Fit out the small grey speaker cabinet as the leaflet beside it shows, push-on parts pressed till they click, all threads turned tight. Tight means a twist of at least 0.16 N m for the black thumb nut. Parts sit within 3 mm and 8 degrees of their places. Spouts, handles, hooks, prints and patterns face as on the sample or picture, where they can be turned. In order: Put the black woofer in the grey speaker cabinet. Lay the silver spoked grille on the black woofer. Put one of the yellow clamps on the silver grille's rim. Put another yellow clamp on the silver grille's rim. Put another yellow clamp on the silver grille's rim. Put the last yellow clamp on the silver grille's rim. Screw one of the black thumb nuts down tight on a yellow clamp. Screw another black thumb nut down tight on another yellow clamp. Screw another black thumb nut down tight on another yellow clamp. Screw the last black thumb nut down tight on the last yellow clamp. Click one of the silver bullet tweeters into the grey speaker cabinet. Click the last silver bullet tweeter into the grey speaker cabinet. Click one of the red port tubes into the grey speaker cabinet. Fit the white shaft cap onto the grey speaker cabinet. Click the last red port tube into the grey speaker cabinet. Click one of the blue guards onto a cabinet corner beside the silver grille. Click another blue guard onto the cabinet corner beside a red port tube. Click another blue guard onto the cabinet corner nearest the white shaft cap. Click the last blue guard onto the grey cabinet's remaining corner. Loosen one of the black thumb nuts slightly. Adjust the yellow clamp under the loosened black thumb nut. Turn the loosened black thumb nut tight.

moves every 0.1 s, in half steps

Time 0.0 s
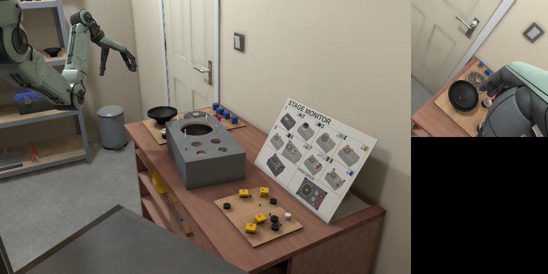C526 R397604640500600500583500555115t519487648i527625649m505626650r484626645e370606557

hold
hold
Ri501500500m501500500r500488501
Ri502500500m502500500r500451492
Ri503500500m502500500r502431465
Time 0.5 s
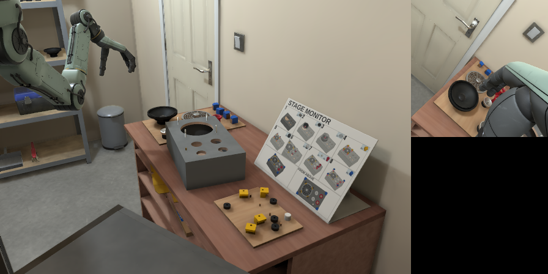C526 R397604640500600500583500555115t519487648i529625649m507626650r483589642e370606557

Rm502500500r503443438
Rr504475447
hold
Rr500500492
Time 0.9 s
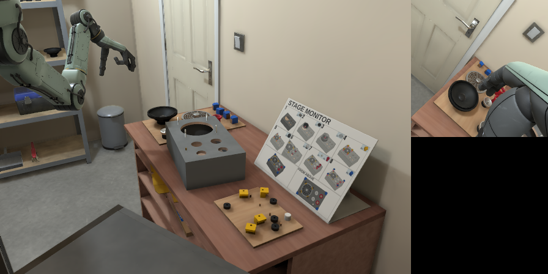C526 R397604640500600500583500555115t519487647i530625649m508626650r487549581e370606557

Ri500499500
R504502500501500498500t500504501i500494501m500496500
R508506502504500493500t500507501i500491501m500493500
R514526504508500486500t500509501i500489500m500490500
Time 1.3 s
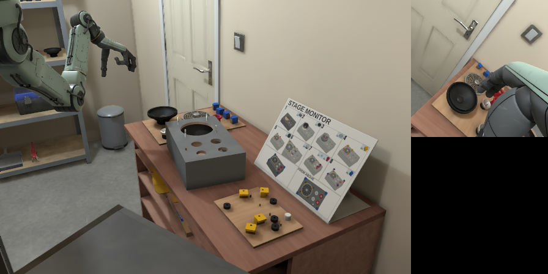C526 R398605640504600502583496555107t520493649i530616650m508620650r487548580e370607556

R520556505513500482500t500510500i500490500m500490500
R524578507516500477500t500510500i500490500m500489500
R523584509518500474500t500510500i500490500m500489500
R521582508520500472500t500510500i500490500m500489500
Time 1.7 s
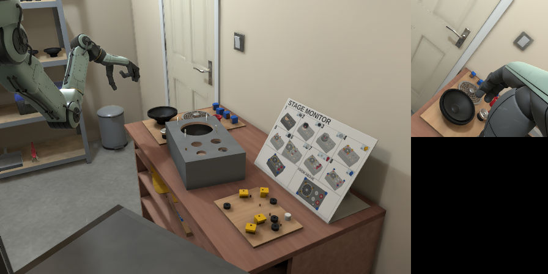C526 R404622643521597514581475553080t520505649i530603650m508606650r487548580e368619544

R521582508518500471500t500511500i500490500m500490500
R523582509519500469500t500511500i500490500m500490500
R524582510521500470500t500510500i500490500m500490500
R526582511520500472500t500510500i500495500m500495500
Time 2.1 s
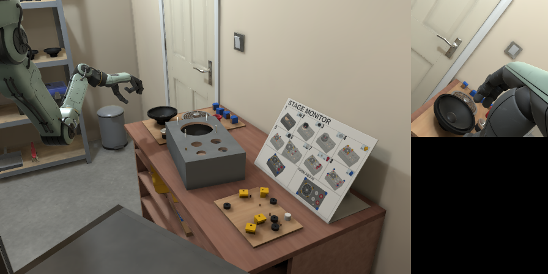C526 R411639645541587526573451548054t520519649i530590650m508593650r487548580e366628531

R528582515520500472500t500502500i500497500m500495500
R532580517520498472500t500502500m500496500
R532578520517498475500t500502500i500497500m500498500
R529562518513498482500t501513498i500493499m500495499r500500497
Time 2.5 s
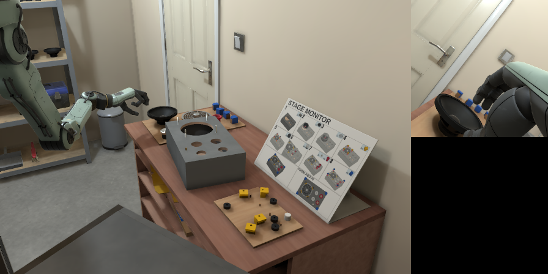C526 R418655650557574537561432541046t520523649i530587650m508589650r487548580e367631526

R524540515508500491500t500502500i501500500m500499500r500500499
R515520509505500496500r500500501
Ri500504500
Rr500500501
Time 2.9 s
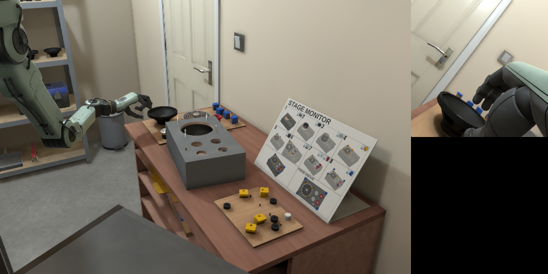C526 R421659652559571539559429539045t520524649i531588650m508588650r487548580e368630528

hold
hold
R504506505
R513516510
R519522514
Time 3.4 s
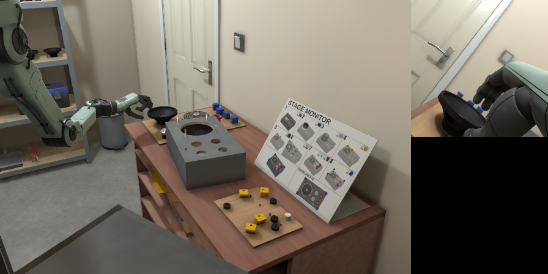C526 R422661653559571539559429539045t520524649i531588650m508588650r487548580e368629530

R523526516
R522526514
R520524513
R517520510
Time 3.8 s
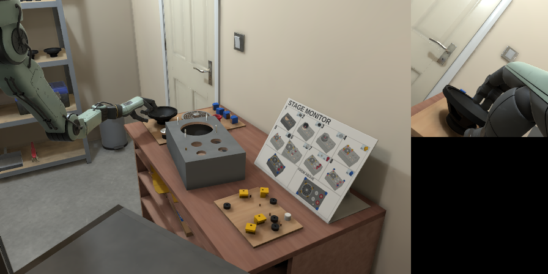C526 R427666656559571539559429539045t520524649i531588650m508588650r487548580e370626535

R514516508
R509510505
R503504502
hold
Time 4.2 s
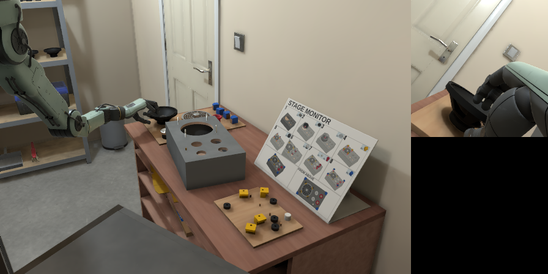C526 R429669657559571539559429539045t520524649i531588650m508588650r487548580e371624538

Rt500501500
Rt500505500i500497500m500496500
Rt500506500i500496500m500495500
Rt500505500i500496500m500495500
Rt500504500i500496500m500495500
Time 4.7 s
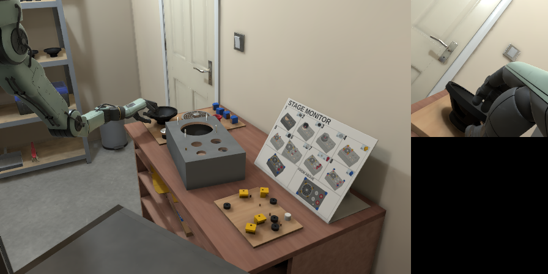C526 R429669657559571539559429539034t520530649i530584650m508583650r487548580e371624538

Rt500504500i500496500m500495500
Rt500504500i500496500m500495500
Rt500505500i500496500m500495500
Rt500504500i500496500m500495500
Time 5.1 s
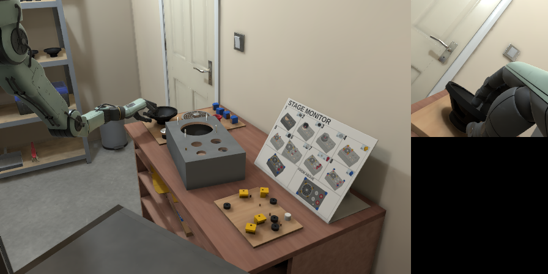C526 R429669657559571539559429539023t520535649i530579650m508576650r487548580e371624538

Rt499504500i500496500m500495500
Rt499505500i500496500m500495500
Rt500505500i500496500m500495500
Rt500505500i500496500m500495500
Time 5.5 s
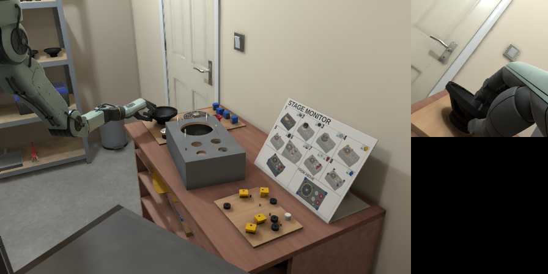C526 R429669657559571539559429539012t519541649i531574650m508570650r487548580e371624538

Rt500505500i500496500m500498500
Rt500500499i500496500m500500499
Rt500500499i500495500
Ri500495500
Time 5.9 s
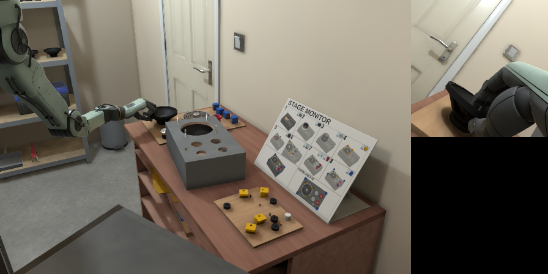C526 R429669657559571539559429539010t519541649i531569650m508570650r487548580e371624538

Rt501509498i499497499m500495498r500500499
Rt503524492i498491496m499489495r500500497
Rt504536484i497485493m499483492r500500496
Rt505537482i497483492m499483491r500500496
Rt505536483m499483491r500500497
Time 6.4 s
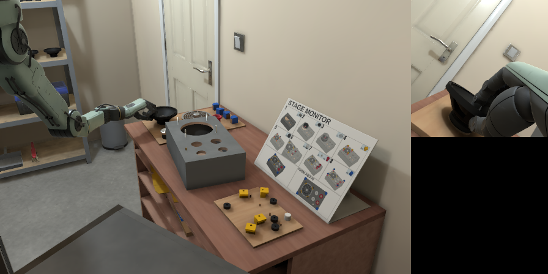C526 R428669657559571539559429539005t520545648i530568649m509569649r487549576e371624538

Rr500500497
Ri497483493r500500497
Rr500501497
Rr500501497
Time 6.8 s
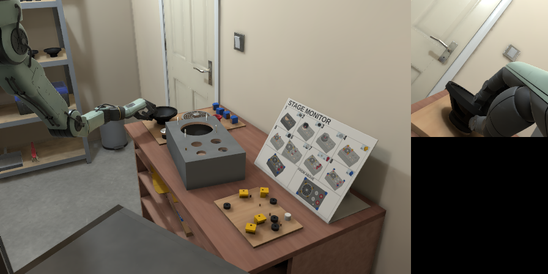C526 R428669657559571539559429539005t520545648i530569649m509569649r487549572e371624538

R502492501
R502480501m498482491r500501497
R500466500
R498450499
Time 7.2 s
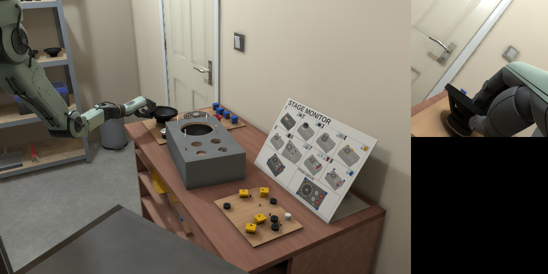C526 R429665657559571539559430539005t521546648i530569650m511569650r487550568e371625536

R499434497500502500500t503534484r499502499
R501420494i497481492m495480489
R508414486501502498500t503531485i497480491m495478487
R519418469
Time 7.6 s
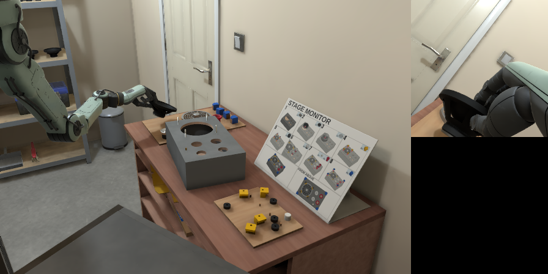C526 R430650656559572538560430539004t519547647i529571650m503570651r486552567e371627533

R527428456502504497500t505531486m503480488
R532436447502504497500
R538444441
R539450440501504498500t502532486i498479491
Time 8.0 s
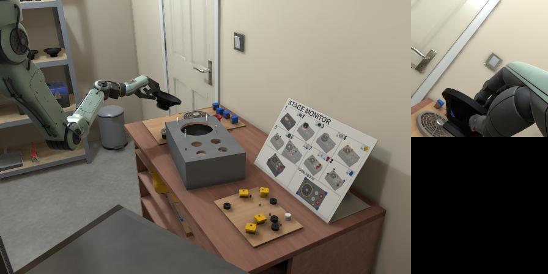C526 R437636645559572537561430538004t521547647i529571650m505569650r486552567e373631525

R541454436
R543458435502504497500
R544462433502504497500
R543466430501504498500
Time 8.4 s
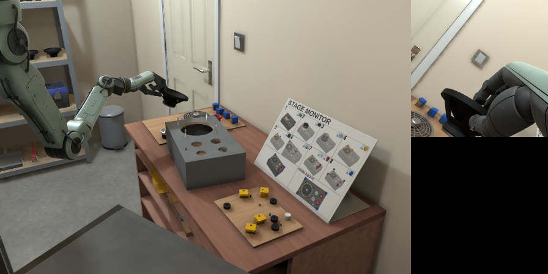C526 R446628631560571536562430536005t521546647i531570650m506569650r486552567e375635516

R543470430501504498500
R545472431502504497500t501531486
R546474429500504496500
R544478428499504497500
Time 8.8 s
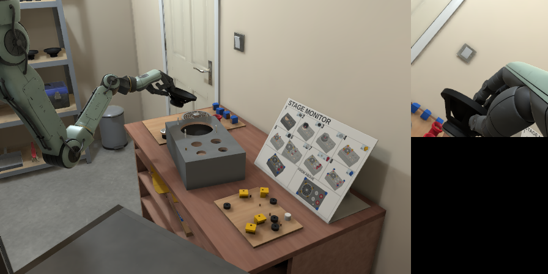C526 R456622616561571534562430535005t521546647i531570650m506569650r486552567e376638508

R544482428501504498500
R547484428501504498500
R547488428501504498500
R544492428501504498500t500531486m501480488
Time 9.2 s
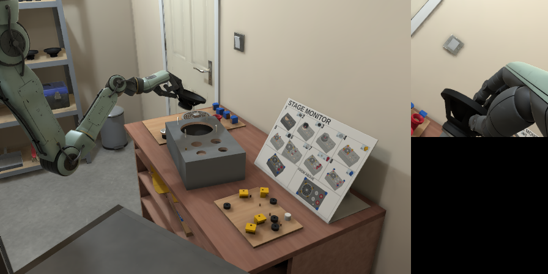C526 R467619600562572533563430533005t521546647i531570650m506569650r486552567e377639500

R544500428501504498500
R542508432502504497500
R534520445
R522530464499502497500
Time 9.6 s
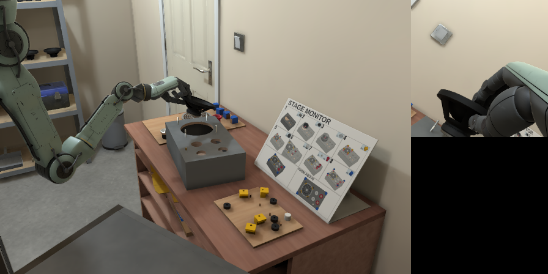C526 R476622586562571532564430532005t521546648i532569650m512570650r486552567e376641493

R512530481499502497500
R502526492
R498514499
R497502501
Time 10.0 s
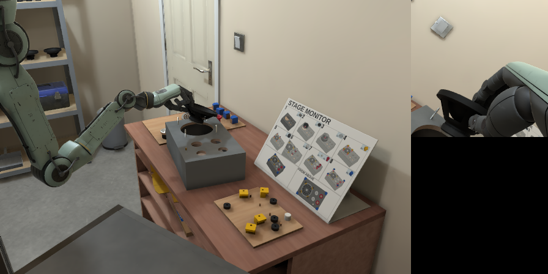C526 R477628583563571531564430532005t521546648i532569650m512570650r486552567e374641490

hold
hold
hold
R498496499502500497500
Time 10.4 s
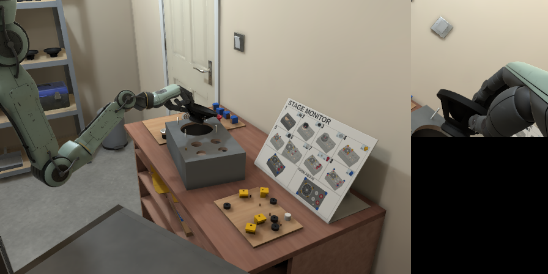C526 R477628583563571531564430532005t521546648i532569650m512570650r486552567e374641490

hold
R499494497
Rt500531486i496482492m494478487
R498496499
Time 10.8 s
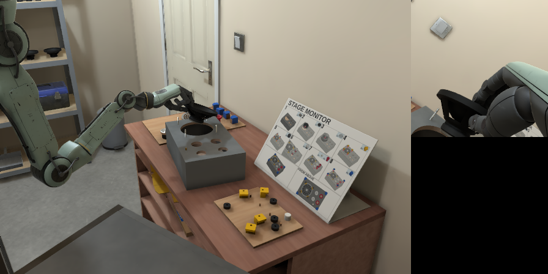C526 R478628583564571531563429532005t521546648i532569650m513570650r486552567e374641490

hold
hold
R497502498
R493514496
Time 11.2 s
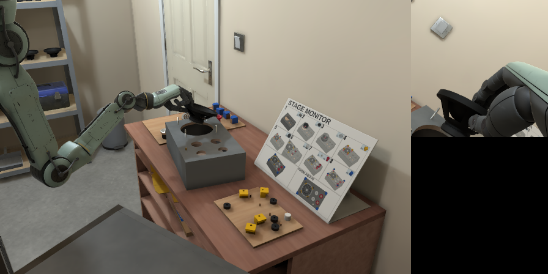C526 R477629583564571531563429531005t521546648i532569650m513570650r486552567e374642489

R491522495
R491526495
R491526495503502499500
R490526496m494477486
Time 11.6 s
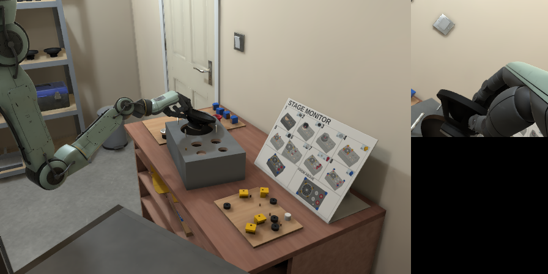C526 R475636582563571531564429531005t521546648i532569650m512570650r486552567e371642487

R493526496
R496526495t501530487
R493524496
R491524495t502529488i497483493m500479488
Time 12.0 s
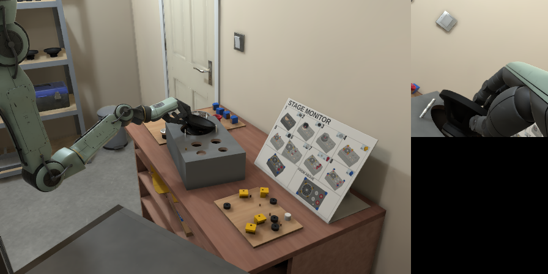C526 R474642582563571531564429530005t519545648i531569650m506569650r486552567e370642484

R493524496t501515495i499492497m501490495
R495520497t500501500i500501500m501501500
R496510495500500500500t500501499
Rt500501499i500501500m500502500
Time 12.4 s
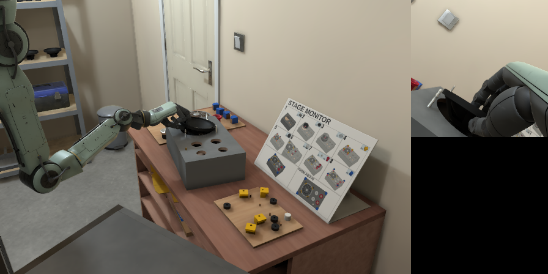C526 R473646581564571531564429530010t519542649i531570650m506570650r486552567e368642483

Rt500502499i500501500m500502500
Rt500502499i500502500m500503500
R502494504499500502500t501498499i500506500m500505500r500499501
R506488506497500505500t501493499i500508500m501508500r500498505
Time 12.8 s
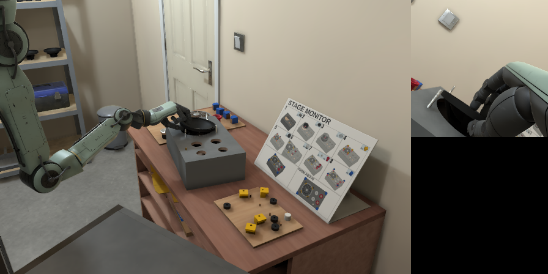C526 R474645581563571531564430531019t519536649i531574650m506575650r486551568e368642483

R507488507494500510500t501490499i500510500m501510500r501497508
R505494503492500516500t500489499i500510500m502510500r501497508
R505498503489500521500t500492499m501506500r500499506
R506500501486500527500r500500504
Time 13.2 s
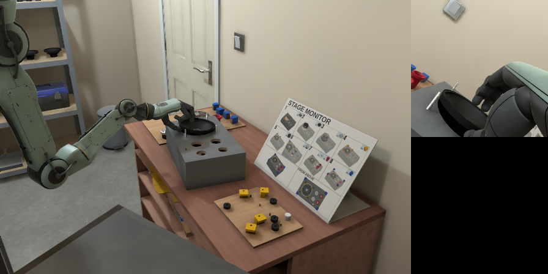C526 R475645582553581525573442535046t519520648i531585650m508586650r486548578e372642488

R507500504487500529500
R507504504487500529500t500504500
R506508501486500527500t500505501
R504508500487500525500t500505501
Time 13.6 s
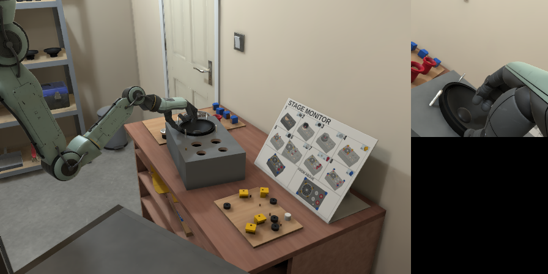C526 R475646582534592517583462540042t520524648i531586650m508586650r487549579e380640496

R502506501490500520500t500504501
R500506500494500513500
R498504499
R495502497499500502500
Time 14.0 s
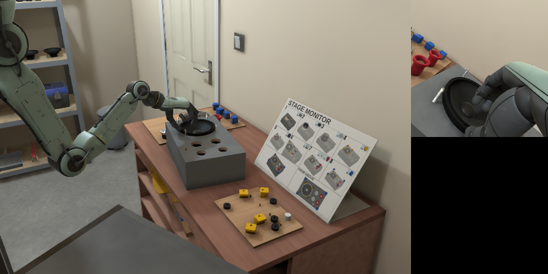C526 R474647582526596513586470541039t520528649i531586650m508586650r487549579e384638500

R491502495
R490502494
R491500495t500499500
hold
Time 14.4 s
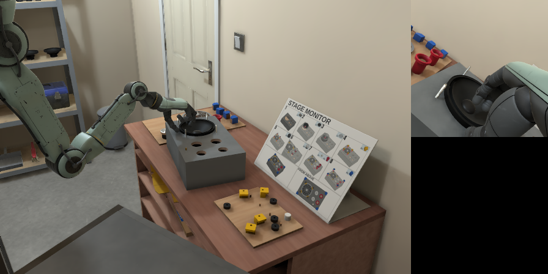C526 R473647581526596513586471542040t519527649i531586650m508586650r487549579e383639499

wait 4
R500502500
hold
hold
R500498500
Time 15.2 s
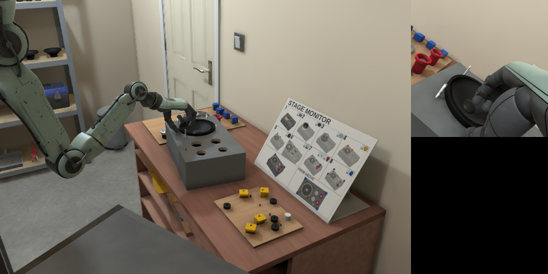C526 R473647581526596513586471542040t519527649i531586650m508586650r487549579e382639498

R500490500
R502480501
R507480504
R514486508
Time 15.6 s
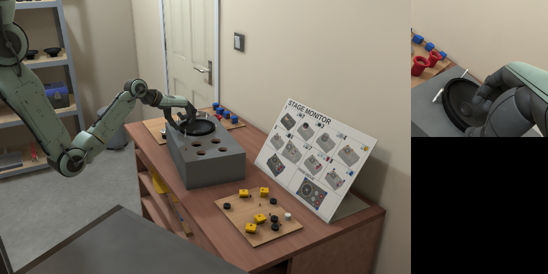C526 R473644581526596513586470542040t519527649i531586650m508586650r487549579e384638500

R517498510
R515506509
R510512506
R503512502500498500500
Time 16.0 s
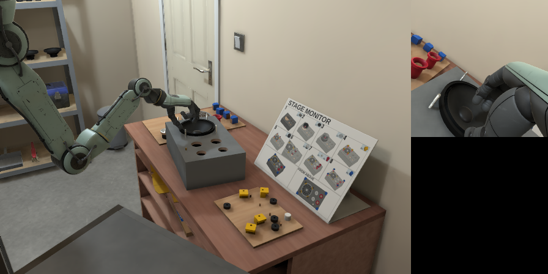C526 R476645583526596513586471542041t519526649i531586650m508586650r487549579e386638502

hold
hold
hold
R500494500
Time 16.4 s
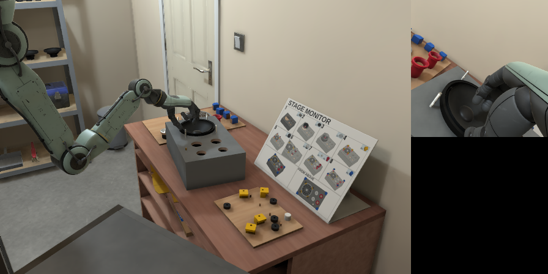C526 R476645583526596513586471542040t520527649i531586650m508586650r487549579e386638502

R500480500
R500462500
R500454500
R500460500
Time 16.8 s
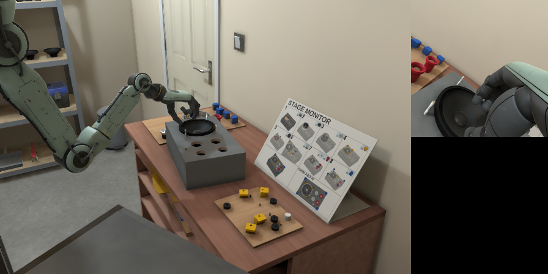C526 R476639583526596513586471542040t520527649i531586650m508586650r487549579e388637504

R500472500
R500486500
hold
hold
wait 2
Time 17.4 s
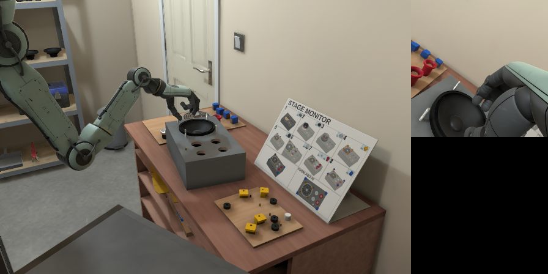C526 R476635583526596513586471542040t520527649i531586650m508586650r487549579e389636505

B501500500
B503500500
B504500500
B505500500
